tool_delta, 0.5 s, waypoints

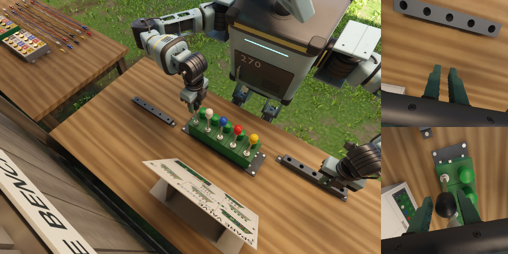R -1 672 510, 2 100 0, 62 -1 78, 42. L 450 734 212, -1 100 0, 80 1 -60, 14. Base. Camera 904, -3 85 52, 100 3 0

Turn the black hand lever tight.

R500500499500500367500 L500500500 B500500500
